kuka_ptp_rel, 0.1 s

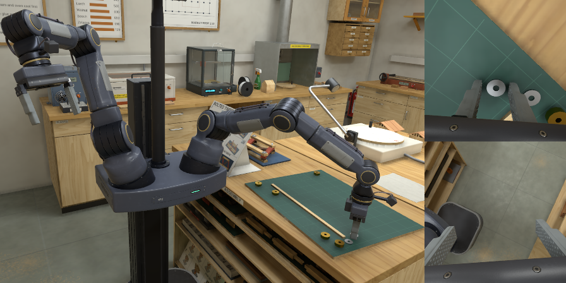R joints 25 -25 -7 95 2 89 -66, 256 -390 440, 35 20 -91, 50 -86 0, 110. L joints 8 67 -46 54 27 60 -8, 579 462 22, 0 0 -100, 51 -86 0, 36. Torso joints 588. Base. Camera 1159 -488 675, -80 50 -33, 51 86 4

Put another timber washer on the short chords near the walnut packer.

L: GRIP(13.3)
